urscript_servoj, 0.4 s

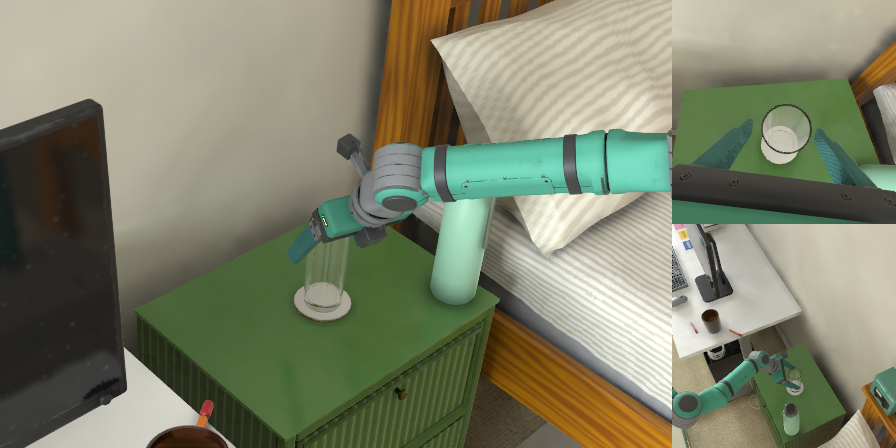R joints 56 71 -107 82 40 -51 63, 800 -196 115, 55 -15 -82, -26 -97 0, 101. Camera -99 791 1139, 54 -60 -59, -70 -71 9
servoj([0.9718, 1.2334, -1.8636, 1.4263, 0.6922, -0.8858, 1.1044])
rq_move(53)

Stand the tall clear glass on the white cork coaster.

servoj([1.0695, 1.3104, -1.8560, 1.6699, 0.7001, -1.0117, 1.1721])
